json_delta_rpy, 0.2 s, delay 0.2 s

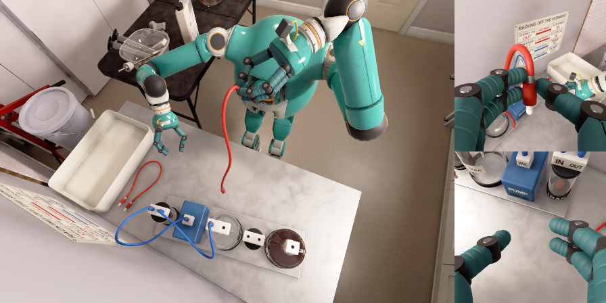R 518 -238 276, 53 28 -80, 47 -88 0, 40, tips 0 -29 146, 12 28 147, -12 28 147. L 449 28 629, 68 -63 -37, -68 -74 0, 8, tips 0 13 145, 12 -11 146, -12 -13 147. Base. Camera 746 148 1006, -35 -24 -90, -37 92 -10

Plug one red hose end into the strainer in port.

{"left": {"grip": 0.00}}
